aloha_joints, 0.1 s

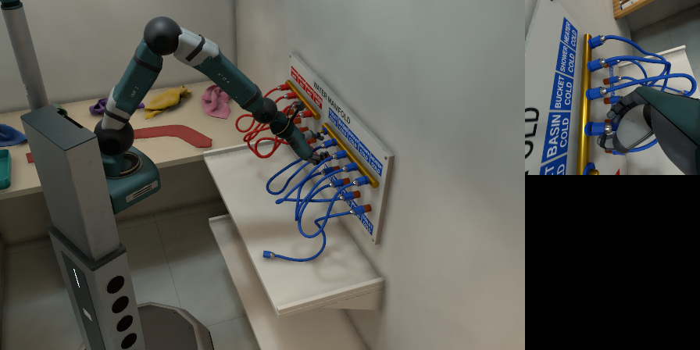R joints 40 24 114 -1 121, 548 -385 1108, 92 -11 -37, -36 -59 -72, 34, tips 15 22 124, 21 71 126, 5 70 125. Torso joints 718. Base. Camera -602 -1246 2046, 58 56 -59, 70 -72 0
[0.702, 0.421, 1.984, -0.018, 2.120, 0.36, 0.015, 0.022, 0.124, 0.021, 0.071, 0.126, 0.005, 0.070, 0.125, 0.718, 0.000, 0.000, 0.000]

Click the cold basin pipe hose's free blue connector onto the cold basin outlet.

[0.692, 0.436, 2.072, -0.251, 2.323, 0.35, 0.015, 0.022, 0.124, 0.021, 0.071, 0.126, 0.005, 0.070, 0.125, 0.718, 0.000, 0.000, 0.000]
